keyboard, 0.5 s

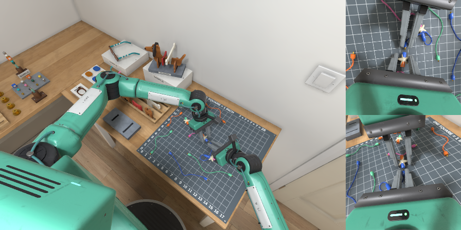R 157 806 370, -49 57 66, 81 0 59, 10. L 131 807 408, 23 92 -32, -82 0 -58, 30. Base. Camera 1637, -2 83 55, 100 3 0

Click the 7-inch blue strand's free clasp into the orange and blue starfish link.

R> a5 w7 x10 L> x30
